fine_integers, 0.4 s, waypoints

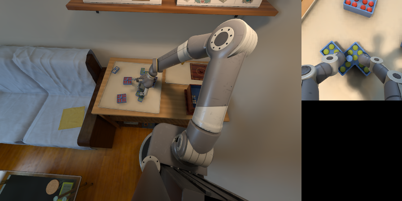R 417 367 74, -26 43 -87, 81 59 5, 24, tips 0 -25 176, 30 122 159, 0 22 178, -30 124 157. Base. Camera 1 172 788, 44 11 -89, 24 -97 0
41661,36706,7354,-11975,-23890,-3820,2373,0,-2469,17603,3034,12242,15907,0,2235,17841,-3034,12411,15720,0,0,0

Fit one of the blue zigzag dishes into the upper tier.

41536,36651,5273,-12062,-23873,-3845,1075,0,-1802,17603,3034,12442,15708,0,1440,17845,-3034,12356,15783,2,0,-3
